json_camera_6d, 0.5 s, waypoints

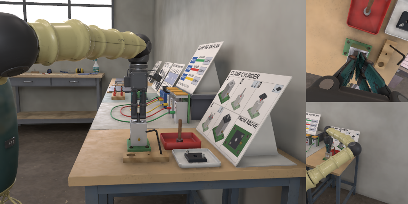R -51 41 959, -1 99 16, 12 16 -98, 4. Camera 315, 1 -99 -16
{"arm": {"position": [-0.051, 0.041, 0.959], "rotation": [0.993, -0.006, 0.117, 0.117, 0.161, -0.980], "gripper": 0.004}}

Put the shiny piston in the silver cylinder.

{"arm": {"position": [-0.051, 0.042, 0.959], "rotation": [0.993, -0.005, 0.118, 0.117, 0.162, -0.980], "gripper": 0.034}}
